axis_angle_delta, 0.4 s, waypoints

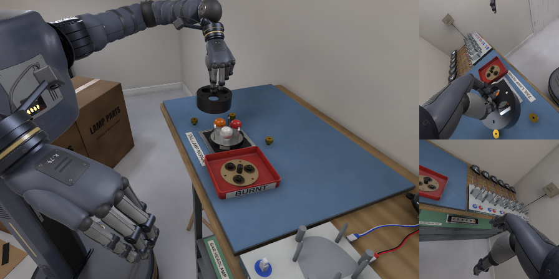R 430 -262 208, 0 0 -100, 100 0 0, 96, tips 15 -12 123, 21 106 124, 4 106 125, -13 107 122, -28 104 102. L 487 272 181, -1 0 -100, -46 89 1, 6, tips 15 -35 124, 25 -56 126, 6 -57 125, -10 -42 56, -22 -41 51. Base. Camera 595 -431 497, -14 79 -59, 98 18 1

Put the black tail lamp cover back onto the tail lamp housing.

right position: 0.0 0.0 0.0; rotation: 0.91 0.31 0.26 0.1
left position: 4.9 -4.9 -0.9; rotation: -0.63 -0.70 0.34 0.8; gripper: 0.0; thumb: 0.2 -2.0 -0.7; index: -0.3 1.0 -0.4; middle: 0.0 1.0 -0.5; ring: 0.0 0.0 0.1; little: 0.1 0.1 0.0
base: 0.0 0.0 0.0
